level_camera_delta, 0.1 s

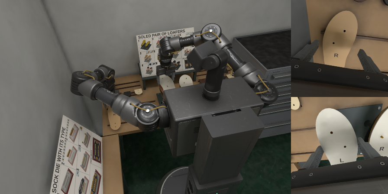R 72 864 1035, 0 100 0, 96 0 28, 90. L -294 1000 965, 1 100 0, 100 -1 6, 104. Base. Camera 1057, -5 70 72, 100 7 0

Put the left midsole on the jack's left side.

R500500500500500500491 L496502499500500500500 B500500500
